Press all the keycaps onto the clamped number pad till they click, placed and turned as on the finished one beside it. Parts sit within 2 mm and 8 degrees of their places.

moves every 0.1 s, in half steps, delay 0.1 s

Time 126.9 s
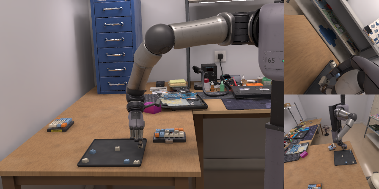C512 R496603532500600500491500400005t513526604i514551606m505537559r492534552e515512503

R573482588500614500500
R578490593500618500500
R578496593500618500500
R578498593500618498500
R577500591500618498500
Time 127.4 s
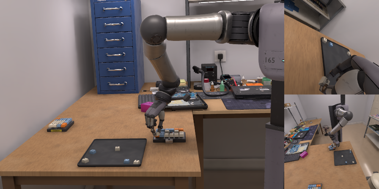C512 R512600551500600500418500442005t513526604i514551606m505537559r492534552e512505516

R573500588500614500500
R560508570502592500500
R543514549502564500500
R525512524500534500500
hold
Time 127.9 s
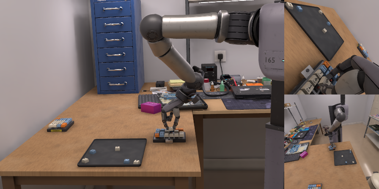C512 R526602567500600500400500510005t513526604i514551605m505537559r492534552e511504534

hold
hold
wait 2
R498500498
hold
R498500498
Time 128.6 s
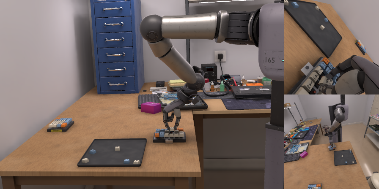C512 R526602567500600500401500513005t513526604i514551605m505537559r492534552e511505536

hold
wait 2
R500504498502502500500
R502512498
R502516498
R502518498500502500500
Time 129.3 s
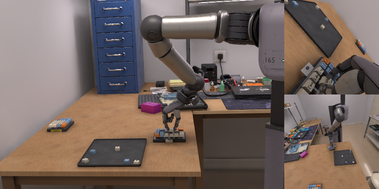C512 R526603567500600500401500514005t513526604i514551605m505537559r492534552e511505536

R500514498
R502508500
hold
R502500498
R500500498
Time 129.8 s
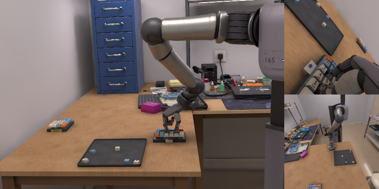C512 R526606567500600500401500515005t513526604i514551605m505537559r492534552e512507538

hold
hold
R500498498500498500500t501503499i500497499m500500499
Rt500501500i500499500
R502496498t500499500i500501500m500500501
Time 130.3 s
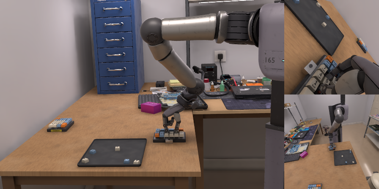C512 R526606567500600500401500514006t513526604i513551605m505537559r492534552e512507538

R502492498500498500500t500498500i500502500m500500501
R502482498t500497500i500503500
R497472495t500496500i500504500
R485468479t500494500i500508500m500500501r500500501
R469472455m500500502r500500502
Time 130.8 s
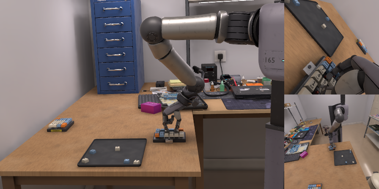C512 R526604567500600500401500513011t513522605i513554606m505537560r492534552e511505537

R444482420500502500500i499504500r500500503
R422492393t500499500m500500502
R408496376502504500500
R405498370e528444399
R405502368500502500500e531456404
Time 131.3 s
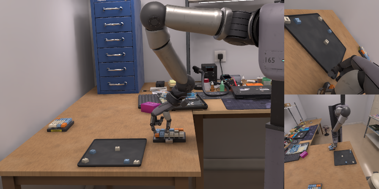C512 R513600550500600500401500514018t512518604i513560606m505537562r492534555e513493520

R405506370500502500500
R405516370
R408526374500502500500
R429530398
R453526428498502500500
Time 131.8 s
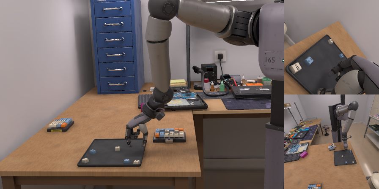C512 R489604520500600501401500516018t512518605i513561606m505537562r492534555e520490498

R476516462
hold
hold
hold
hold
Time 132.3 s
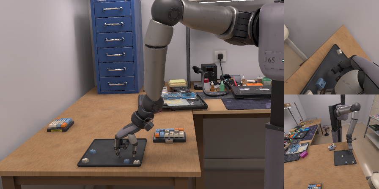C512 R484607513501600500401501517018t512518605i513561606m505537562r492534555e521492495

hold
hold
R504496503
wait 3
R502512500t500505500i500494500
R502522500500498502500t500506500
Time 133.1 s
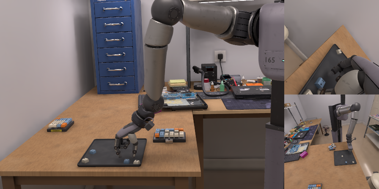C512 R484607513501600500401501517018t512518605i513560606m505537562r492534555e521492495

R502522500i500493500
R500514500t500505500i501493500
Rt500504500i501493500
R502500498t500504500i501493500
Rt500502500i500496499
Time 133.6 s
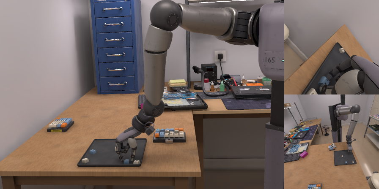C512 R484610513500600500401500516006t513525605i513551606m505537562r492534555e520496495

Rt500503499i500495498m500500498r500500499
Rr500500498
Rm500500497r500500497
Ri501497499
R502496500
R502484500
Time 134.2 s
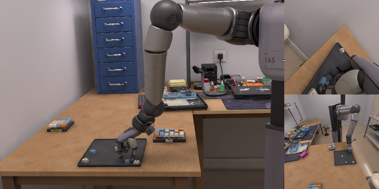C512 R484610513500600500401500516006t512525605i513549606m506537559r492534553e520496495

R502468502502504500500
R508456511502518500500
R516450525500538500500
R529458545500568500500
R537468562500594500500
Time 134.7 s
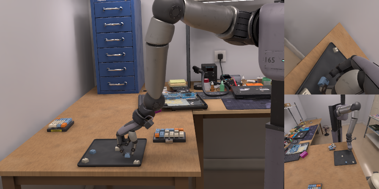C512 R485604515500600500403500525006t512525605i514550606m506537559r492534552e522490494

R543482574502610500500t501504499i500497499m500500499
R544492578502616500500
R545498576500616502500e584604390
R542498569497614504500e577618411
R542498567500614502500e544610454
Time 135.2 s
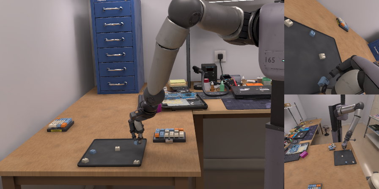C512 R495600533500600500458500591006t513525604i513550606m506537558r492534552e536501474

R543498572500616500500e507584491
R544498578502616500500e472560524
R546498580502616500500e448542546
R546496578502616500500e433530566
R546498578500616500500e426524582
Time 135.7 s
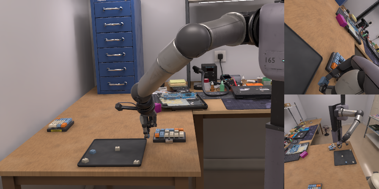C512 R503600547499600500536500593006t513525604i513550606m506537558r492534552e534513475

R544498578500616500500e424522597
R545498576500616500500e429518606
R545498576500616500500e432512621
R543498574498610500500e444512623
R535506558498588500500e461514607
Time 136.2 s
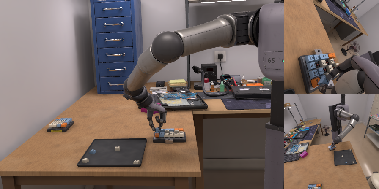C512 R514600566500600501598500522006t513525604i513550606m506537558r492534552e516518502

R526512541500562500500e478516577
R515510521500534500500e489508545
Re494502523
hold
hold
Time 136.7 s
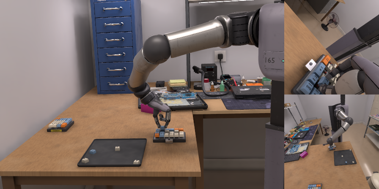C512 R518602573500600500599500485006t513525604i513550606m506537558r492534552e513520513

hold
hold
hold
R500500498
R501500496
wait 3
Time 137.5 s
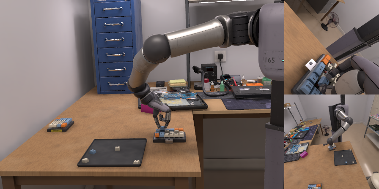C512 R518602573500600500599500485006t513525604i513550606m506537558r492534552e513520513

R502502500500498500500
R500508500
R500510500
R500508500
hold
hold
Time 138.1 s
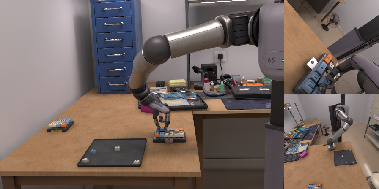C512 R518604573500600500599500486006t513525604i513550606m506537558r492534552e513521514

R502500498
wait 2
R502498500500498500500t500503499i500497499
R502498500500496500500t500501500i500499500
R502496500t500499500i500501500
R500490498t500498500i500502500
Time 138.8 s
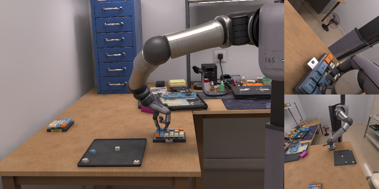C512 R518604573500600500599500487006t513525604i513550606m506537558r492534552e513521513

R500480498t500497500i500503500
R499474496500496500500t500496500i499505500
R486478488500482500500t500494500i499509500m500500502r500500501
R468488475500460500500t500496500r500500502
R440496456502430500500t500498500r500500503e523504431
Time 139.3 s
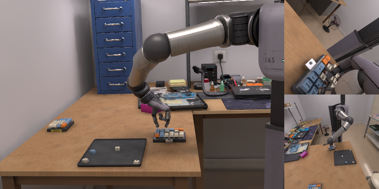C512 R517600572500600500600500491014t513520605i513556606m506537559r492534552e514519511

R419500439500404500500m500500502e537504409
R406500429500390500500e543508408
R400500426500384500500e548504412
R400502428500384500500m500500501e546504426
R400506428500382500500e544502436
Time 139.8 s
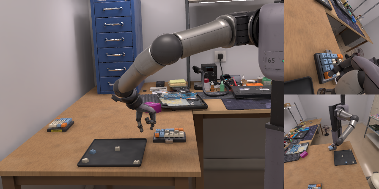C512 R500600560500600500582500557019t512518605i512561606m506537562r492534555e521519494

R400516428500382500500e538508451
R404526430500388502500
R424528443500410502500
R448526459500438502500
R473516480500466502500
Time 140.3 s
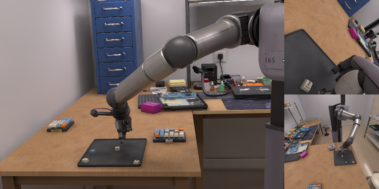C512 R478604545500600500511500599019t512518605i512561606m506537562r492534555e528521483

hold
hold
hold
hold
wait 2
R504498503
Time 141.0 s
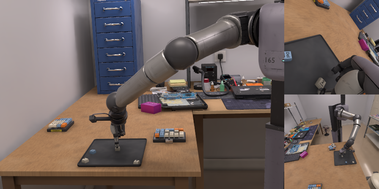C512 R474607543500600500496500600019t512518605i512561606m506537562r492534555e528522483

hold
hold
hold
R502510498t500505500i500494500
R502520498i500493500
R502522498t500505500i501492500
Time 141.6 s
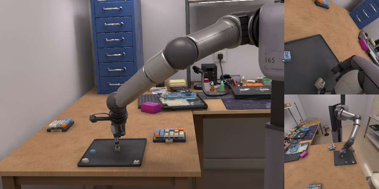C512 R474607543500600500496500600017t513519605i512560606m506537562r492534555e528522483

Rt500505500i501492500
R502504500t500504500i501493500
R502500500t500505500i501493500
Rt500502500i500496499
Rt500504499i501495498m500500499r500500499
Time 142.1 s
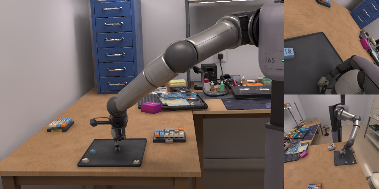C512 R474610543500600500496500600006t513525605i513550607m506537562r492534555e528524484

Rm500500498r500500498
Rm500500497
Rr500500498
R502496498
R502484498
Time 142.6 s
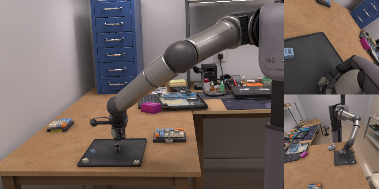C512 R474610543500600500496500600006t513525605i514549606m506537559r492534553e528524484

R506468501500496500500
R521454509500484500500
R544452519500470500500
R568458533502452500500
R588468544502440498500
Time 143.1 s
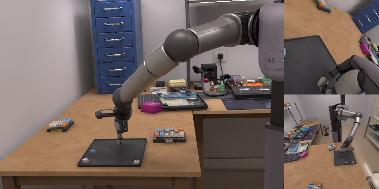C512 R478603545500600500484500599006t512525605i514549606m506537559r492534552e528516482

R603478551505432497500e427334644
R616490549503422496500e426364699
R621498543500412498500e444426700
R625502540496406501500e461486672
R631500543496404501500
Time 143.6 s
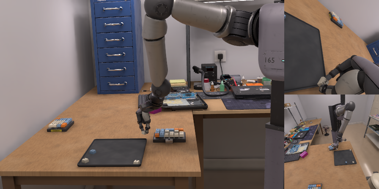C512 R502600557501600503433499574006t512525605i514549606m506537559r492534552e516487511

R633500545496404499500
R624500546496410499500
R597504538496430499500
R565508524496454501500t501504499m500500499r500500499
R533508511498476502500
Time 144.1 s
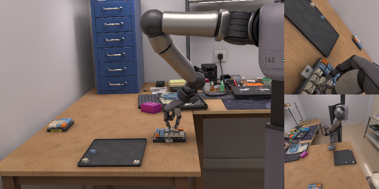C512 R528600566501600501402500519006t512525605i514549606m506537559r492534552e512500535

hold
hold
hold
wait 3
R498500498
hold
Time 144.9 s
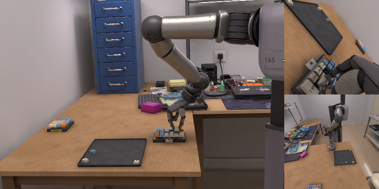C512 R531601567500600500401500512006t513525605i514549606m506537558r492534552e512505539

hold
R500498498
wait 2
R502502498
R502508498
R502510500
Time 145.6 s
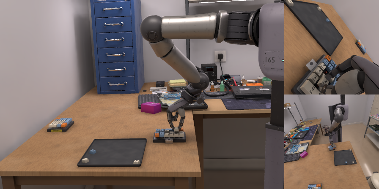C512 R531602567500600500401500512006t513525605i514549606m506537558r492534552e512505540

R502510500
R502508498
hold
hold
hold
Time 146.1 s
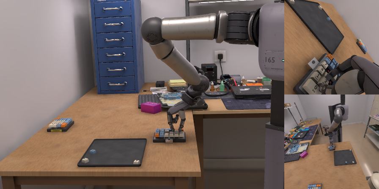C512 R531604567500600500401500512006t513525605i514549606m506537558r492534552e512506541

Rt501503499i500497499
R500498500500498500500t500501500i500499500
R500496500t500499500i500501500
R500490500t500498500i500502500
R500480498t500496500i500504500
R499474494t500496500i500504500
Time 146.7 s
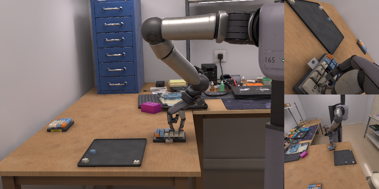C512 R531603567500600500401500511008t513523605i513551606m506537558r492534552e512506540

R488478476500502500500t500499500i500505500m500500501r500500501
R471490453500504500500t500502500m500500502r500500503
R448498417500508500500
R429500386500512500500i499500500m500500502r500500502
R420498368500514500500r500500501
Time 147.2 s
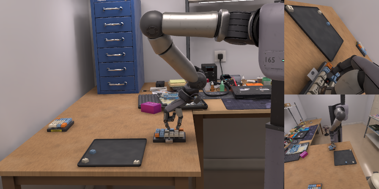C512 R526600560500600500401500514012t513522605i513556606m506537560r492534554e511500532

R416498363500516500500m499500502r500500501
R414502363500516500500
R414506363500516500500
R414516363500514500500i500500499
R420524366500514500500
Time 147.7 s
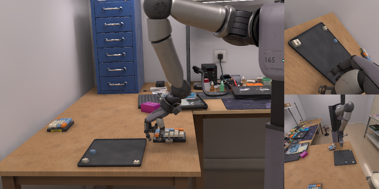C512 R506601531500600500403500525011t513523605i513556606m505537562r492534555e516487511

R436528391500512500500
R458526422
R480518460500504500500
R492508485
R498500498
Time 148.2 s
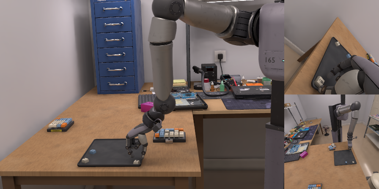C512 R493607510501600501405500532011t513523605i513555605m505537562r492534555e521490495

hold
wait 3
R504498501
hold
hold
hold
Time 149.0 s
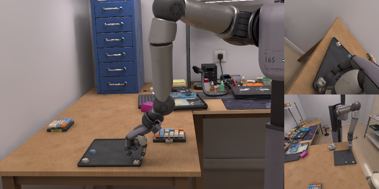C512 R492607510500600501405500533011t513523605i513555605m505537562r492534555e522490495

R500504500
R500510502500500502500
R500512502
R500508502
R494504501
R489500502
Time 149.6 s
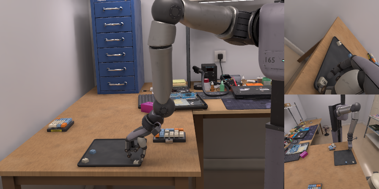C512 R492609510500600501405500533011t513523605i513555605m505537562r492534555e521492495

R489500504
R491502503
R496504501
R500504500
hold
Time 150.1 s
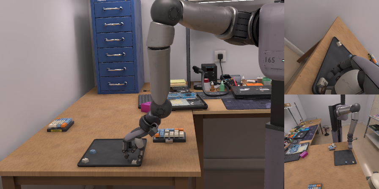C512 R490609511500600500405500533011t513523605i513555605m505537562r492534555e520493496

hold
R502500498
hold
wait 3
Rt500506500i500496501
hold
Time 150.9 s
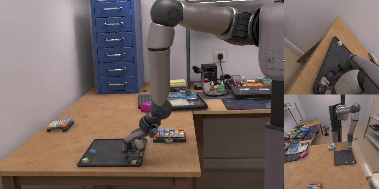C512 R490610511500600500405500533011t513523605i513555605m505537562r492534555e520494496

Rt499506500i500495500
Rt500504500i501494500
Rt500505498i501494498m500500499r500500499
Rm500500498r500500498
Rm500500497
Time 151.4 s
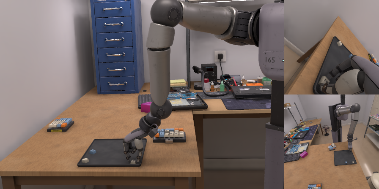C512 R490610511500600500405500533005t512527605i513551606m505537562r492534555e520493496

Rr500500498
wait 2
R502482500
R503466505500496500500
R513454522500482500500
R525452546500462500500
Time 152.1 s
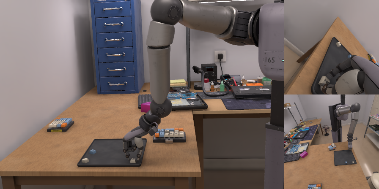C512 R490608511500600500405500532005t512527604i513551605m505537559r492534552e520491496

R540460579500434500500
R555470602500412500500e466478649
R569484616498398498500t501505499i500496499m500500499r500501499e470498649
R576494619498392498500
R578498624498386498500
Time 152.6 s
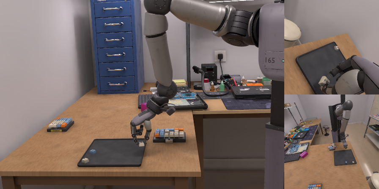C512 R498600528499600501402499482005t513527604i513551605m505537559r492534552e515484520

R579500628500384498500
R582500632500382498500
R580498634500382498500
R569502612501402496500
R550510583501428496500
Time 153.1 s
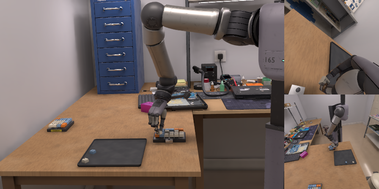C512 R515600557498600500451499413005t513527605i513552606m505537559r492535551e513496538

R529510545500458498500
R513506518
hold
hold
R500500498
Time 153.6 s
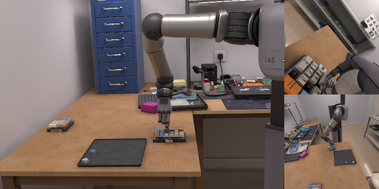C512 R522602568500600500483500401005t513527605i513552606m505537559r492535551e513503544

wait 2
R498506498500498500500
R498510498
R498512498
R500508498
R500504500
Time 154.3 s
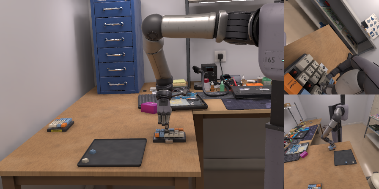C512 R522603568500600500484500401005t513527605i513552606m505537559r492535551e513504544

hold
hold
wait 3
R501500496
hold
hold
